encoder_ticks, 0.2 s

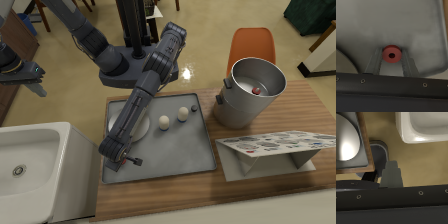R joints -40 7 -48 94 -15 79 -5, 399 -320 290, 0 0 -100, 0 -100 0, 0. L joints -22 81 7 39 -18 70 -89, 597 -97 18, -7 -12 -99, 86 -51 0, 34. Torso joints 518. Base. Camera 784 89 735, -50 6 -86, 11 99 1
1597,2125,1507,3118,1875,2946,1988,0,1793,2970,2122,2489,1847,2849,1037,34,518,0,0,2048

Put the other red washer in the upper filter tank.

1597,2125,1507,3118,1875,2946,1988,0,1792,2961,2123,2493,1848,2854,1037,26,519,0,0,2048
